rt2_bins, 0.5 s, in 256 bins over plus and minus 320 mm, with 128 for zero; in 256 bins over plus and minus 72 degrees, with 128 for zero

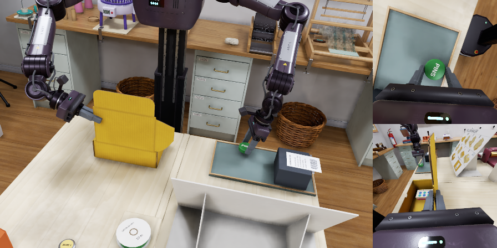R 601 -115 178, -3 93 -38, 100 3 0, 5. L 446 403 39, 4 -25 -97, -99 -17 1, 52. Base. Camera 1446 263 804, -81 -8 -57, -15 99 8

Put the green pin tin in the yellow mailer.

0 128 128 128 128 128 128 255 132 103 157 128 128 129 161 128 128 128
